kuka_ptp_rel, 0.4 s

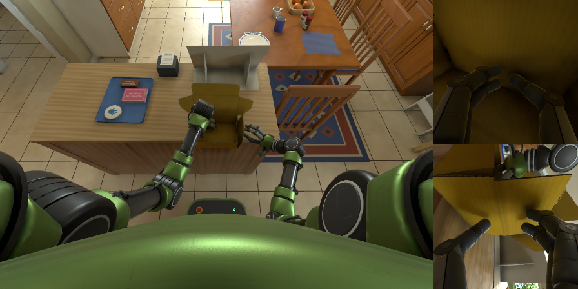R joints 22 -11 99 50 -82 -85, 485 -150 905, 53 85 0, 0 0 100, 49, tips 0 -32 146, 12 37 146, -12 31 147. L joints -22 11 92 -21 -98 -67, 546 31 844, 22 -38 -90, 5 93 -38, 11, tips 0 14 145, 12 -14 147, -12 -14 146. Torso joints 653. Base. Head 0 66. Camera 88 -3 1636, 41 0 -91, 0 -100 0

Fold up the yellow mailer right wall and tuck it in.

R: PTP_REL {A1 -6.96, A2 -1.65, A3 8.52, A4 -13.58, A5 1.35, A6 7.28}
R: GRIP(45.6)
R: SET_index({index_x 0.0, index_y -4.1, index_z -0.4})
L: GRIP(44.6)
